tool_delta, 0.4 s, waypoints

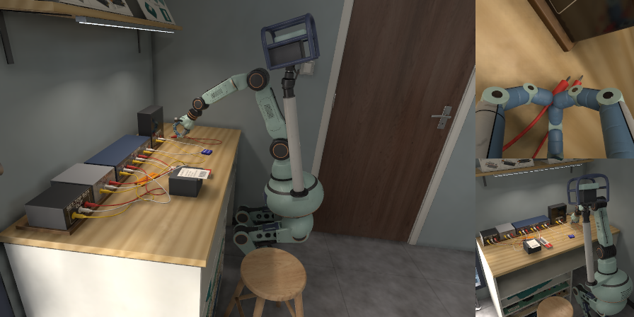R -314 542 1569, -54 83 13, -20 -28 94, 3, tips 0 -11 132, 6 3 129, -8 6 132. Base. Camera 569, 3 39 92, 100 -7 0

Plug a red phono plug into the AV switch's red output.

R510497487500500500497t500506497i496498498m508494494 B500500500
